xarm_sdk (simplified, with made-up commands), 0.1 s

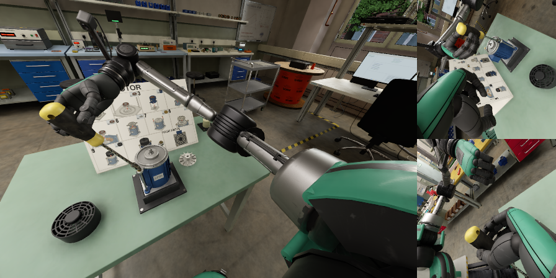R 450 33 335, -95 22 -21, 29 88 -37, 25, tips 14 25 124, 21 65 126, 4 65 125, -13 63 121, -27 61 109. L 520 232 306, 38 -4 -93, 10 100 -1, 7, tips 17 -31 107, 18 -63 108, 7 -43 74, -10 -40 66, -22 -39 60. Base. Head -33 32. Camera 136 -48 492, 62 -47 -63, -55 -83 8
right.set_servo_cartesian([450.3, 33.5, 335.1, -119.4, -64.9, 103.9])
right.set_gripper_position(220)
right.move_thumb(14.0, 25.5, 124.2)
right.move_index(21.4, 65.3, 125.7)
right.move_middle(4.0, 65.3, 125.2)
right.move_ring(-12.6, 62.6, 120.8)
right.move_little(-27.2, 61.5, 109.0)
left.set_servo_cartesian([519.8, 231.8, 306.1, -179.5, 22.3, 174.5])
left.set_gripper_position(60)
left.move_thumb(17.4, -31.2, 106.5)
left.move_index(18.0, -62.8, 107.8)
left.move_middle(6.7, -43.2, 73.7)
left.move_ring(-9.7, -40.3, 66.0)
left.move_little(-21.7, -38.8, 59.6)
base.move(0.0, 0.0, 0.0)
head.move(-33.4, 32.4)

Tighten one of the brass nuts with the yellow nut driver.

right.set_servo_cartesian([450.1, 29.2, 334.0, -116.9, -65.3, 101.6])
right.set_gripper_position(87)
right.move_thumb(20.0, 64.5, 107.2)
right.move_index(20.4, 43.9, 117.8)
right.move_middle(4.8, 52.7, 119.9)
right.move_ring(-12.1, 57.1, 119.0)
left.set_servo_cartesian([520.0, 231.2, 306.2, -179.5, 22.3, 174.5])
left.move_thumb(17.3, -30.4, 106.5)
left.move_index(17.6, -62.1, 107.7)
left.move_middle(6.7, -43.3, 73.8)
left.move_ring(-9.7, -40.1, 65.4)
left.move_little(-21.6, -38.8, 59.6)
